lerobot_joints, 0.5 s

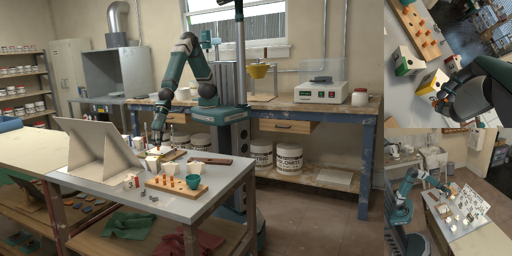R joints -25 26 113 3 -13, 562 242 934, 8 -11 -99, 81 58 0, 3, tips 16 36 124, 23 53 125, 6 55 125. Torso joints 612. Base. Camera 1182 1421 1346, -55 -79 -26, -81 59 -8
{"j1.pos": -25.1, "j2.pos": 25.7, "j3.pos": 113.2, "j4.pos": 3.0, "j5.pos": -13.1, "grip.pos": 3, "thumb_x.pos": 15.5, "thumb_y.pos": 35.8, "thumb_z.pos": 124.0, "index_x.pos": 23.4, "index_y.pos": 52.9, "index_z.pos": 124.5, "middle_x.pos": 6.1, "middle_y.pos": 55.3, "middle_z.pos": 125.4, "t1.pos": 612.0, "forward.pos": 0.0, "left.pos": 0.0, "turn_left.pos": 0.0}

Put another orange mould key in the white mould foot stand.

{"j1.pos": -13.2, "j2.pos": 21.2, "j3.pos": 125.9, "j4.pos": -4.9, "j5.pos": -13.6, "grip.pos": 0, "thumb_x.pos": 14.6, "thumb_y.pos": 41.9, "thumb_z.pos": 122.2, "index_x.pos": 23.0, "index_y.pos": 51.2, "index_z.pos": 123.9, "middle_x.pos": 5.8, "middle_y.pos": 50.8, "middle_z.pos": 123.4, "t1.pos": 612.0, "forward.pos": 0.0, "left.pos": 0.0, "turn_left.pos": 0.0}
